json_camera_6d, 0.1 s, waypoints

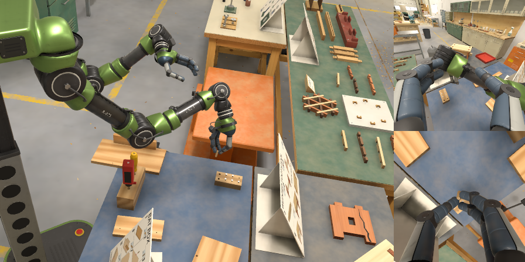R 89 75 1593, -20 84 50, -69 -48 54, 0, tips 0 -9 145, 12 9 147, -12 4 146. L -33 -215 1505, 72 62 -31, -65 46 -60, 59, tips 0 38 145, 12 -37 146, -12 -37 146. Base. Camera 2108, 9 -76 -64
{"right": {"position": [0.089, 0.075, 1.593], "rotation": [-0.694, 0.241, -0.678, -0.692, -0.481, 0.538], "gripper": 0.000, "thumb": [0.000, -0.009, 0.145], "index": [0.012, 0.009, 0.147], "middle": [-0.012, 0.004, 0.146]}, "left": {"position": [-0.033, -0.215, 1.505], "rotation": [0.235, -0.635, -0.736, -0.652, 0.459, -0.604], "gripper": 0.059, "thumb": [0.000, 0.038, 0.145], "index": [0.012, -0.037, 0.146], "middle": [-0.012, -0.037, 0.146]}, "base": [0.000, 0.000, 0.000]}

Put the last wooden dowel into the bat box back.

{"right": {"position": [0.024, 0.075, 1.663], "rotation": [-0.702, 0.265, -0.661, -0.691, -0.480, 0.541], "gripper": 0.000, "thumb": [0.000, -0.007, 0.145], "index": [0.012, 0.004, 0.145], "middle": [-0.012, 0.003, 0.145]}, "left": {"position": [-0.033, -0.215, 1.505], "rotation": [0.235, -0.636, -0.735, -0.651, 0.458, -0.605], "gripper": 0.059, "thumb": [0.000, 0.039, 0.145], "index": [0.012, -0.037, 0.146], "middle": [-0.012, -0.037, 0.146]}, "base": [0.000, 0.000, 0.000]}
